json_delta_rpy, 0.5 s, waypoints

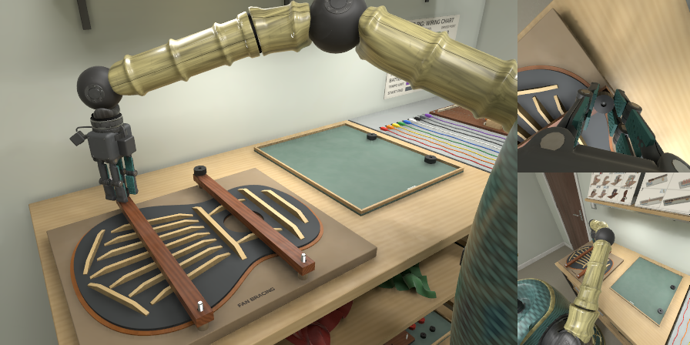R 849 261 80, 0 0 -100, 47 -88 0, 27. Base. Camera 63 554 501, 66 -60 -45, -68 -73 -2

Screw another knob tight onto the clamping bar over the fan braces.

{"arm": {"position": {"x": 0.7, "y": 0.5, "z": 0.3}, "rotation": {"roll": -0.5, "pitch": -0.3, "yaw": -62.5}, "grip": 0.00}, "base": {"forward": 0.3, "left": 0.1, "turn_left": 0.0}}
